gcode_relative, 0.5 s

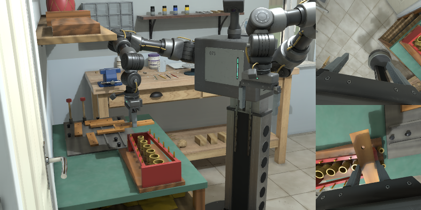R 508 -235 169, 0 0 -100, -46 -89 0, 41. L 499 389 364, 0 0 -100, 0 -100 0, 110. Base. Camera 1559 967 740, -68 -67 -29, -70 72 -3

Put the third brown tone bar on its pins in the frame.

T1 G91 G1 X38.0 Y105.9 Z-3.1 A0.1 B0.1 C-0.5 S33.8
